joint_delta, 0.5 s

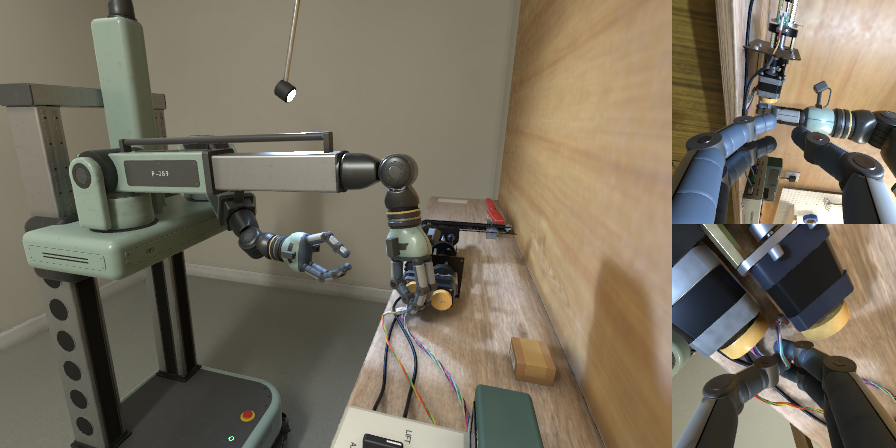R joints 2 92 245 -7 -82 32, 757 -221 896, 18 -12 -98, 81 -54 21, 0, tips 0 -2 144, 12 -1 146, -12 1 146. L joints -40 66 17 -127 -36 -41, 595 -139 935, 98 -21 1, 2 11 99, 13, tips 0 16 145, 12 -15 146, -12 -14 146. Torso joints 599. Camera 813 -854 1224, -30 92 -27, 95 31 0

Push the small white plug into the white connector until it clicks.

R516494519540495469500t500508496i500494497m500493497 L503498488494500505500t500500501i500500500m500500500
